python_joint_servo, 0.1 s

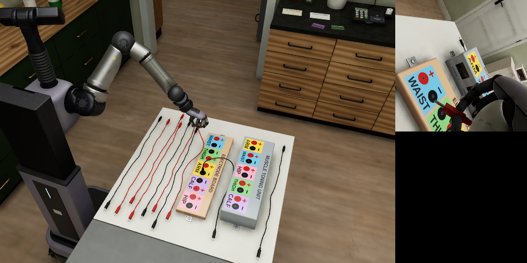R joints 141 13 -59 115 -103 -1 130, 268 -565 118, -17 -10 -98, 19 -98 7, 2, tips 15 29 90, 16 47 92, 5 38 52, -9 37 46. Torso joints 723. Base. Camera -790 -945 1185, 68 25 -69, 35 -94 1
arm.servo_j([2.463, 0.226, -1.026, 2.014, -1.798, -0.023, 2.277])
arm.gripper.move(0.002)
arm.move_thumb(0.015, 0.029, 0.090)
arm.move_index(0.016, 0.047, 0.092)
arm.move_middle(0.005, 0.038, 0.052)
arm.move_ring(-0.009, 0.037, 0.046)
torso.move(0.723)
base.move(0.000, 0.000, 0.000)

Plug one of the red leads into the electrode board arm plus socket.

arm.servo_j([2.316, 0.134, -1.118, 2.059, -1.828, 0.040, 2.240])
arm.gripper.move(0.000)
arm.move_thumb(0.016, 0.040, 0.084)
arm.move_index(0.018, 0.036, 0.085)
arm.move_ring(-0.009, 0.036, 0.046)
